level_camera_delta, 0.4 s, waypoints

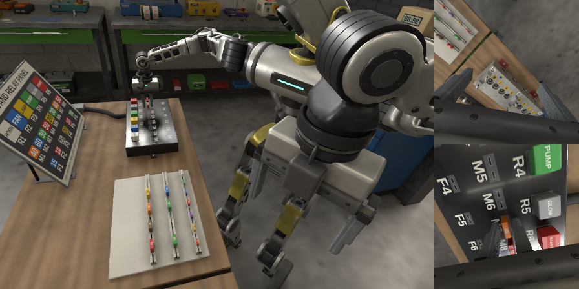R -282 591 1020, 1 100 0, -96 1 -27, 22. L 123 266 198, 0 100 0, 75 0 -66, 110. Base. Camera 634, 5 62 78, 100 -8 0

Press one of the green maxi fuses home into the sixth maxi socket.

R500490500500500500500 L500500500
